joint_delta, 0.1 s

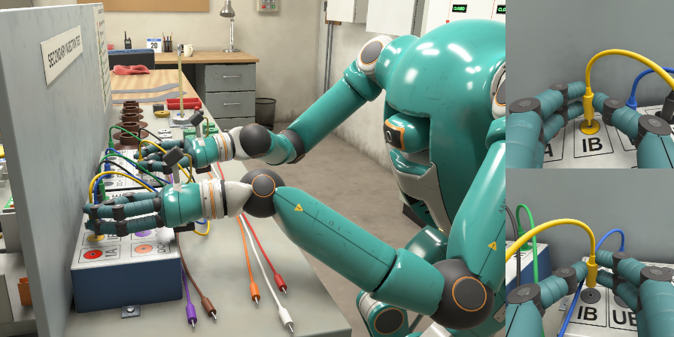R joints 62 30 -35 107 -24 -60 145, 677 -65 889, 99 12 -10, 13 -99 8, 4, tips 0 -9 144, 12 11 146, -12 12 146. L joints 57 33 -14 99 -6 -42 125, 742 192 908, 99 -10 -9, -11 -99 -10, 4, tips 0 10 145, 12 -11 146, -12 -11 147. Torso joints 365. Base. Camera 667 805 1189, -22 -91 -34, -97 23 1

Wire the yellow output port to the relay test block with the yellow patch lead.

R490495499490487513507496t500528482i500475487m500474487 L492492502492490514501496t500469480i500526487m500527486 B500500500
